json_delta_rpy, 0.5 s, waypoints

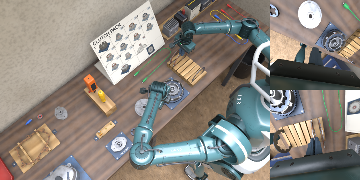R 526 -103 121, 2 1 -100, 100 -1 2, 3. L 382 192 145, -2 -20 -98, 32 -93 18, 0. Base. Camera 82 597 1328, 34 -27 -90, -68 -74 -4

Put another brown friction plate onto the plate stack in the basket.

{"right": {"position": {"x": -1.1, "y": 0.7, "z": 42.9}, "rotation": {"roll": 0.6, "pitch": 0.3, "yaw": 0.4}, "grip": 0.00}, "left": {"rotation": {"roll": 0.0, "pitch": -0.1, "yaw": -0.4}}}
